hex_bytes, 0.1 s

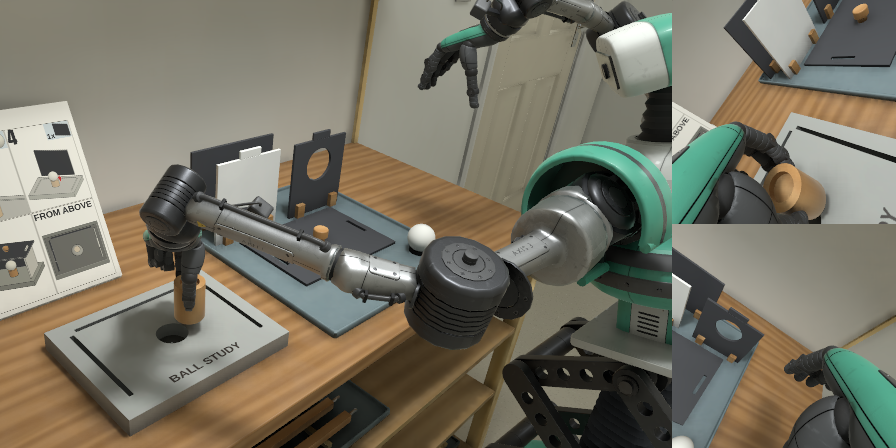R 246 297 1127, 0 100 0, -68 0 74, 96, tips 15 -12 123, 21 106 124, 4 106 125, -13 107 122, -28 104 102. L -149 520 735, 3 100 0, 23 -1 -97, 36, tips 16 -20 124, 24 -72 125, 6 -70 125, -10 -43 56, -22 -42 51. Base. Camera 1395, 6 47 88, 99 -12 0

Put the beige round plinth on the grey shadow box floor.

8008008008008008000008008008008008008008008008008008008008008008007B98267FA8057FE7E5C56800800800800800800800800800800800800800800800800800800
